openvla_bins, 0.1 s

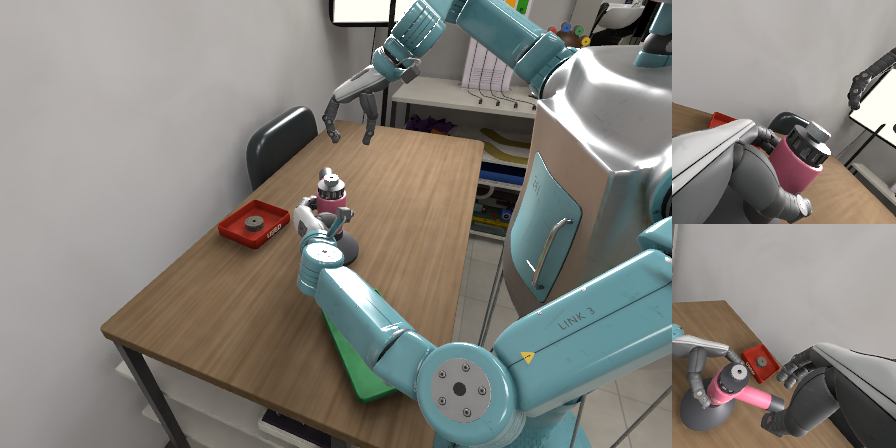R 30 -176 727, -1 81 59, -97 -15 18, 46, tips 15 16 125, 24 77 126, 6 77 125. L -8 -34 767, 53 -30 79, 84 32 -43, 65, tips 15 -6 124, 22 -86 126, 4 -86 126. Base. Camera 541, 0 -81 -59

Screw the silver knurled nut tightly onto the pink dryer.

136 119 134 128 121 123 122 128 128 128 128 128 128 128 128 128 126 129 125 128 128 128 238 128 129 128 128 127 128 128 127 128 128 128 128
